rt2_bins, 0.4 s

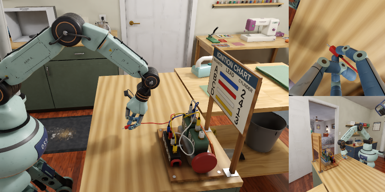R 481 -31 922, -37 3 -93, 92 11 -37, 19, tips 0 28 103, 10 0 147, -13 3 149. Base. Camera 452 -806 1514, 11 86 -50, 99 -13 -1

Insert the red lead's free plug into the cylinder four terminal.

0 141 85 192 148 52 123 249 128 128 128 128 128 128 128 128 128 128 128 128
